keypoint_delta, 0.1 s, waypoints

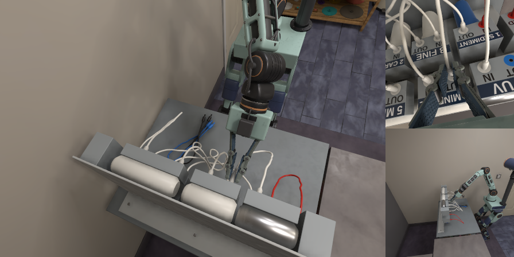R 28 610 187, -27 74 -61, 91 0 -41, 12. Base. Camera 948, -12 87 47, 99 14 0

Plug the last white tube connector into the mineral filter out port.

R497500494512500496490500506 B500500500
